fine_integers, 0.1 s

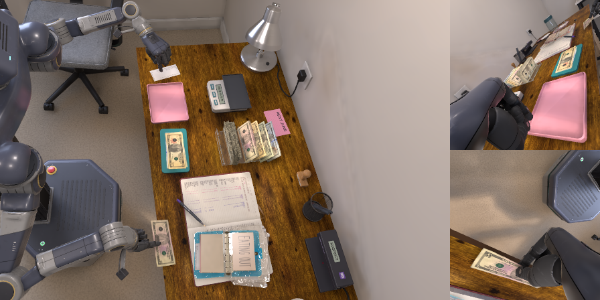R 430 -345 24, 83 13 -54, -55 12 -83, 0, tips 15 40 126, 17 51 125, 7 43 71, -10 40 63, -22 39 57. L 461 340 97, 26 -34 -91, -57 71 -42, 0, tips 21 -44 80, 17 -48 125, 6 -43 75, -10 -41 66, -22 -39 60. Base. Camera 447 -671 1317, 17 46 -87, 99 -9 14
42981,-34502,2419,-15267,16151,-6941,0,1509,3986,12554,1677,5099,12547,660,4317,7099,-959,4046,6285,-2150,3926,5669,46083,34026,9662,-9706,27783,-6245,0,2093,-4380,8032,1745,-4837,12475,619,-4320,7457,-1019,-4057,6625,-2235,-3863,5982,0,0,0

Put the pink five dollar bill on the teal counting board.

43140,-34480,4350,-15389,16283,-6841,27,1517,4840,12346,1779,4568,12431,659,4317,6950,-965,4052,6278,-2129,3922,5624,46096,34033,9654,-9708,27781,-6257,0,2178,-4381,8029,1746,-4826,12485,621,-4320,7448,-991,-4055,6710,-2234,-3869,5983,4,-2,0
